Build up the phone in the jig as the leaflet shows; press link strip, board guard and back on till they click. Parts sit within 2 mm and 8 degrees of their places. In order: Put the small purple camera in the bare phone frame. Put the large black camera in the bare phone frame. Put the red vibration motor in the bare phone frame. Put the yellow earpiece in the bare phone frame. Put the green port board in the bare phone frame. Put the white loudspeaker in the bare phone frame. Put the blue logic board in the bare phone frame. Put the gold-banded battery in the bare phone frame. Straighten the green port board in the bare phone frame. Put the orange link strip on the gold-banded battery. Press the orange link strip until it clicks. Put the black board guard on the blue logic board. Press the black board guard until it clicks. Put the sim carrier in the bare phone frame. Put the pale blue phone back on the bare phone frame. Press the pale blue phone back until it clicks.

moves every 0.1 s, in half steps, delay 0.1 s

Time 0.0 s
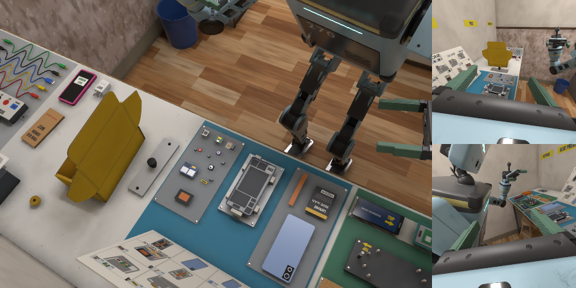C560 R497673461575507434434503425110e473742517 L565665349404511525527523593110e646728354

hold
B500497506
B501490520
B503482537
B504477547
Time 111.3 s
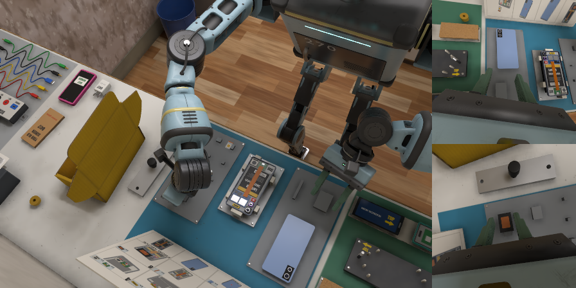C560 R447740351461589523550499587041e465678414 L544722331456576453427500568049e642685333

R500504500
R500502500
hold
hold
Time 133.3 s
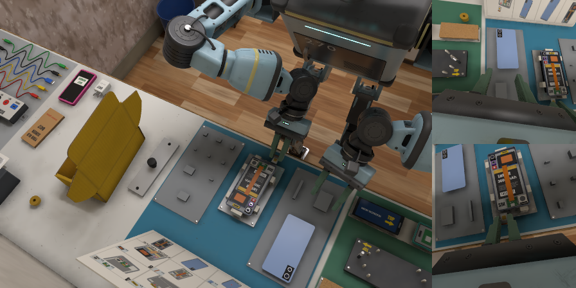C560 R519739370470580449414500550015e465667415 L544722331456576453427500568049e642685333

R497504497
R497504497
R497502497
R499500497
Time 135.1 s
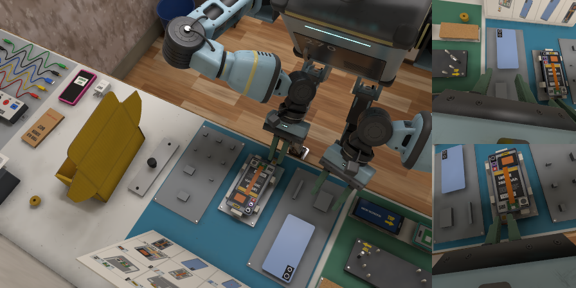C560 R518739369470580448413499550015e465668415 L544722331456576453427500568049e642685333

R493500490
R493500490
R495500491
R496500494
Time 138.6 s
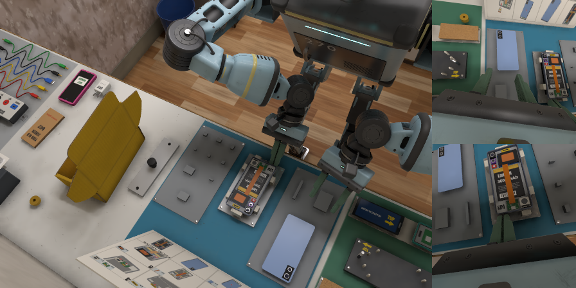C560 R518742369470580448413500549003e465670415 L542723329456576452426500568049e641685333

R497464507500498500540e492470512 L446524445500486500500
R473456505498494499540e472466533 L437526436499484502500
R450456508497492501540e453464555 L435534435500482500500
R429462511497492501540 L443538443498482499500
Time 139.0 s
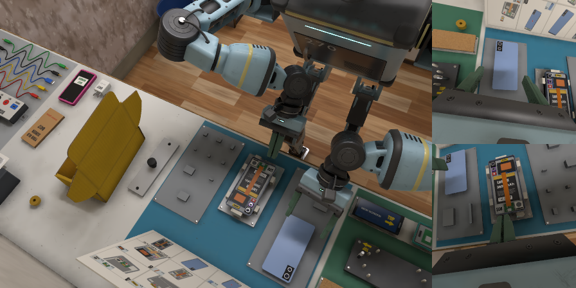C560 R514734370472579446411500547003e462664419 L530728316461576448419499559083e629687332

R416476514500492500540 L456544458497486501500
R412480515497492501540e434492597 L473538472497490501500
R411486516497490501528e442492603 L490536489500494500500
R412486515499490502500 L497522497499496502500
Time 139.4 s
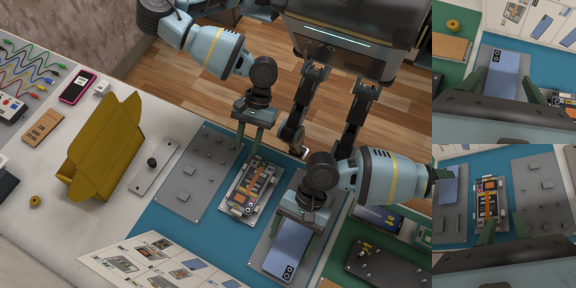C560 R496728374475578443409500541044e448660437 L522737308467576444414500551083e617692333

R411486516499492502500 L502518501
R411482516497492501500 L500504500
R413486517497492501500e475508603
R423488513499492502500
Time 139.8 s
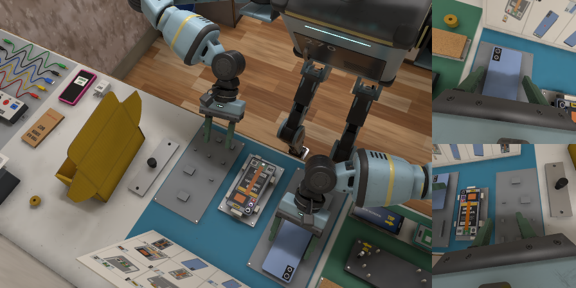C560 R477725377479578441406501534051e438662461 L522740308467576444413500550083e617694334

R436488510500494500500
R453492507500496500500
R469496506
R483498503
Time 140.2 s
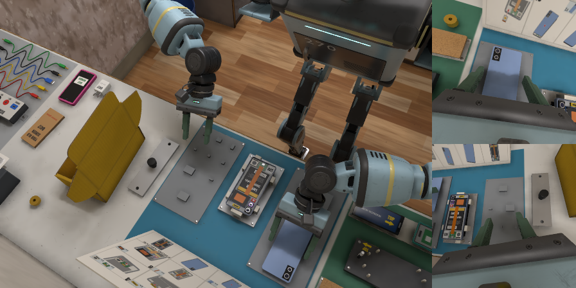C560 R464723379481577439405501530051e436663476 L522740308467576444413500550083e617694334

hold
hold
hold
L500502500
L500506500
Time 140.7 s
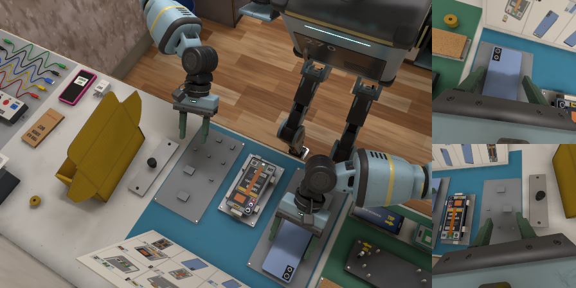C560 R463723379481577439405500530051e436664478 L522740308467576444413500550083e617694334

L500510500
R500500500500498500500 L500512500
L500510500
L500508500
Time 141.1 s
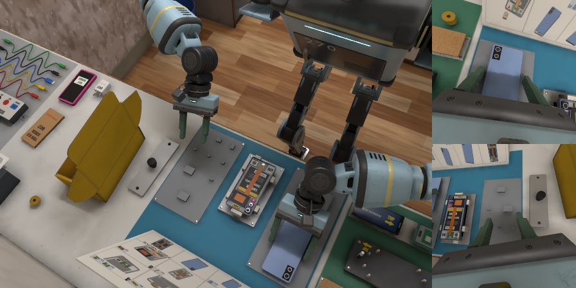C560 R463723379482577439404500529051e436664478 L522742308467576444413500550083e617695334

L500506500
hold
hold
L500500500500500500497
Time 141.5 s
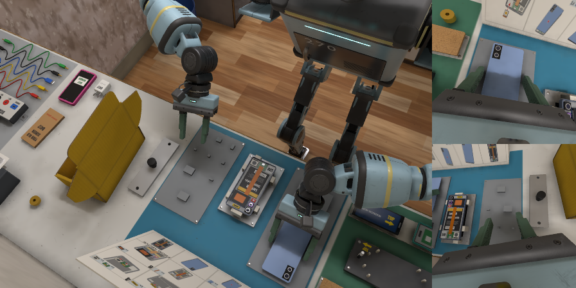C560 R463723379482577439404500529051e436664478 L522743308467576444413500550083e616696334

hold
L500500500500500500497
hold
L500500500500500500497
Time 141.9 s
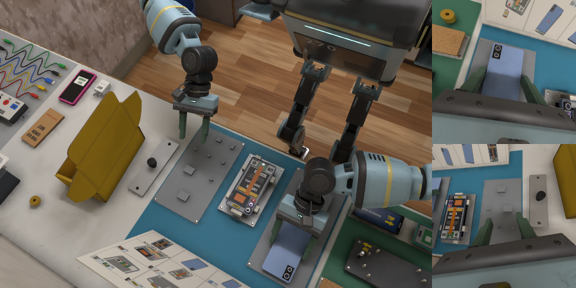C560 R463723379482577439404500529051e436664478 L522743308467576444413500550077e616696334

hold
L500500500500500500497
hold
L500498500
L499486502
L498468504
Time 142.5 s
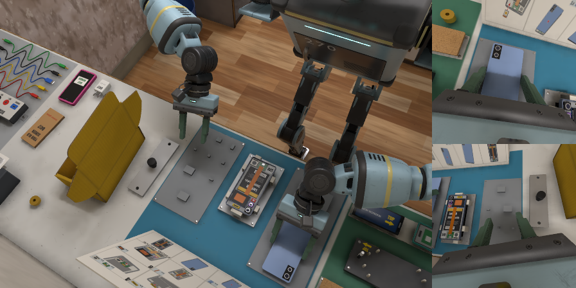C560 R463723379482577439404500529051e436664478 L522742308467576444413500550075e616696334

L491454516
L481450533
L470462557e463478503
L462482573e450486508
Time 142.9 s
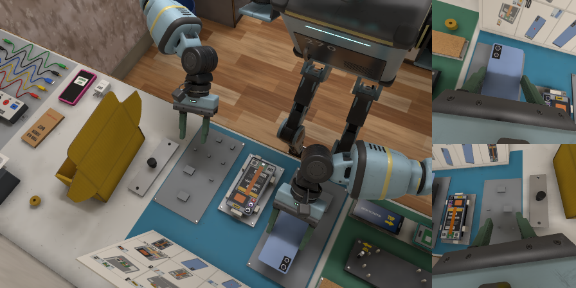C560 R463723379482577439404500529051e436664478 L519733313467576444413500550075e614692334

R500500500 L457494579
L456500581
L458500582
L458500582
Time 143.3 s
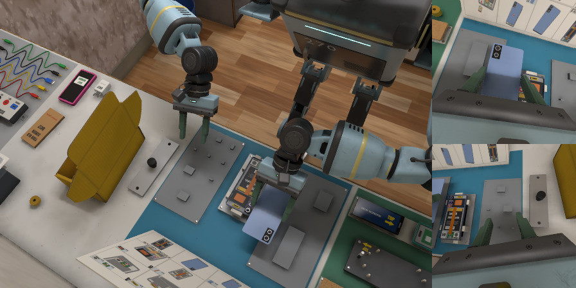C560 R463723379482577439404500529051e436664478 L509731331467576444413500550075e602691336

L461502575
L466504566
L476510548500502500500
L484516530
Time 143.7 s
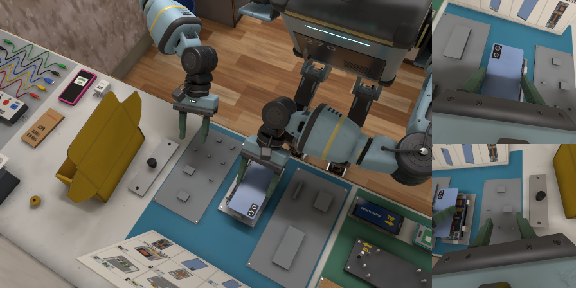C560 R463723379482577439404500529051e436664478 L501732346467576444413500550075e589692342

L492514512
L498510504
L500506500
hold
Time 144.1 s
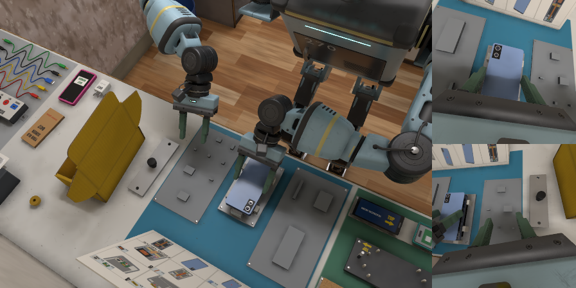C560 R463723379482577439404500529051e436664478 L500735349467576444414500551075e586694344

L500500500
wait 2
L502502501
L502506501501498498500
L500508500
L499506502
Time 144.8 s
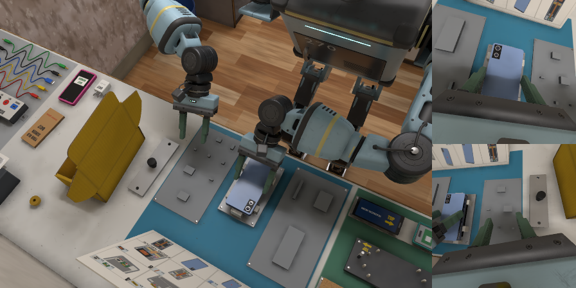C560 R463723379482577439404500529051e436664478 L500736349467576444413500550075e586694344

L500504500
L500502500
hold
hold
